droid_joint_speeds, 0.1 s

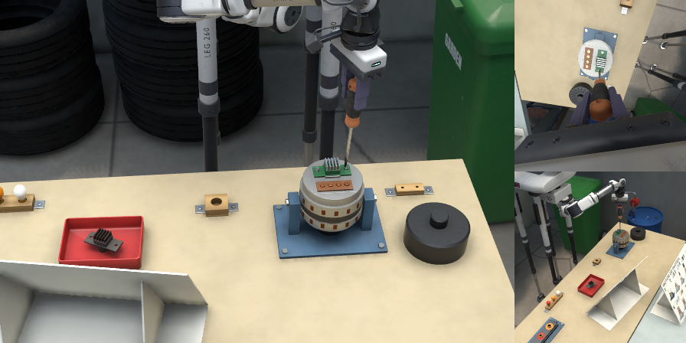R joints 44 116 -68 103 121 -103 -46, 653 110 323, 1 0 -100, -92 -40 -1, 31. Torso joints 656. Base. Camera 1876 -158 1261, -74 5 -67, 8 100 0

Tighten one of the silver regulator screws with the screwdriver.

[0.02, 0.10, -0.09, -0.02, 0.04, 0.10, 2.08, 0.80, 0.008, 0.000, 0.000, 0.00]
